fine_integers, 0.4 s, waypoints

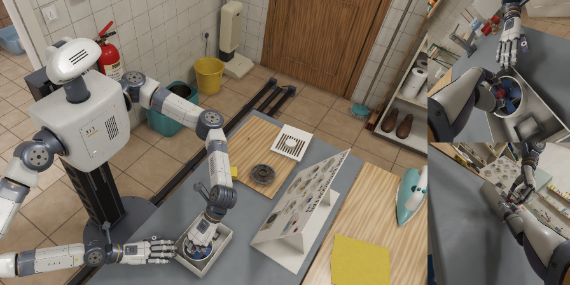R 468 -155 -7, 30 30 -91, 64 64 42, 29, tips 55 104 74, 27 143 97, 4 153 102, -17 144 99, -40 123 85. L 590 -45 68, 0 0 -100, 13 99 0, 22, tips 15 -30 124, 23 -67 125, 6 -67 125, -10 -40 66, -21 -39 59. Base. Camera 922 -442 1156, -39 56 -74, 81 58 2
46771,-15535,-663,11165,26878,5941,2908,5524,10392,7419,2672,14312,9669,434,15289,10231,-1746,14391,9910,-4023,12289,8491,58976,-4470,6805,2082,31340,15,2204,1510,-2974,12409,2332,-6698,12530,639,-6657,12505,-974,-4010,6592,-2131,-3928,5903,0,0,0

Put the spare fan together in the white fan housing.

46701,-15675,-1520,11367,27128,5498,1468,5611,10376,7418,2388,14107,9889,334,14545,11005,-1455,14406,9866,-4073,12382,8440,59109,-4527,6678,2711,31304,28,1850,1502,-2803,12406,2339,-6013,12533,627,-6259,12527,-979,-4010,6636,-2100,-3938,5952,-2,-4,0
